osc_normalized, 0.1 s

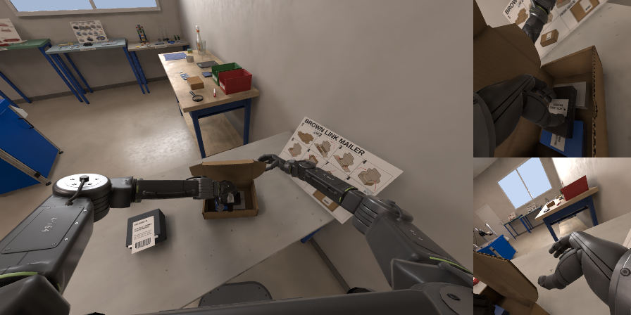R 608 -159 120, -2 93 -38, 100 2 0, 47, tips 12 10 104, 18 69 105, 3 69 105, -11 70 102, -24 71 92. L 479 -1 62, 2 -4 -100, -64 77 -4, 32, tips 13 -17 105, 17 -62 105, 4 -62 105, -11 -62 102, -23 -64 92. Base. Camera 130 -7 701, 68 -5 -74, -7 -100 0

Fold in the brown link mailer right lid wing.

[-0.065, 0.001, 0.000, 0.001, 0.000, 0.015, -0.17, 0.000, 0.000, 0.000, 0.000, 0.000, 0.000, 0.000, 0.000, 0.000, 0.000, 0.000, 0.000, 0.000, 0.000, 0.000, 0.000, 0.000, 0.000, 0.000, 0.000, 0.000, 0.12, 0.000, 0.000, 0.000, 0.000, 0.000, 0.000, 0.000, 0.000, 0.000, 0.000, 0.000, 0.000, 0.000, 0.000, 0.000, 0.000, 0.000, 0.000]
